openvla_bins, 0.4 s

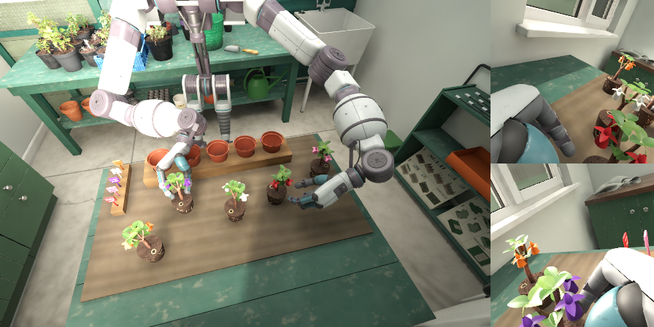R -227 96 763, 30 95 3, -93 29 -23, 16, tips 21 33 153, 23 83 155, 9 54 93. L 171 96 743, -65 12 75, 51 -67 54, 22, tips 21 -28 153, 22 -87 155, 9 -54 93. Base. Camera 733, -1 -64 -76

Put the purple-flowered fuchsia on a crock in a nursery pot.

131 133 126 128 128 128 24 129 131 128 129 124 128 128 128 127 128 128 128 128 128 128 47 128 128 128 128 128 128 128 128 128 128 128 128
